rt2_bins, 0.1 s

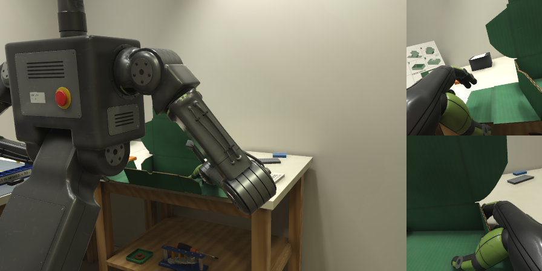R 422 -92 817, 26 76 -59, 96 -16 22, 78, tips 26 1 125, 24 96 125, 6 94 125, -10 41 65, -21 39 58. L 325 211 841, 64 -24 -73, -76 -30 -58, 80, tips 15 1 124, 24 -94 126, 7 -94 126, -10 -41 66, -21 -39 59. Base. Camera -601 -675 1184, 87 47 -18, 47 -88 -3

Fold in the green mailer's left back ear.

0 128 128 128 128 128 128 42 128 128 128 128 128 128 128 128 128 128 128 128 128 128 128 121 131 127 137 119 133 43 128 128 128 128 128 128 128 128 128 128 128 128 128 128 128 128 128 128
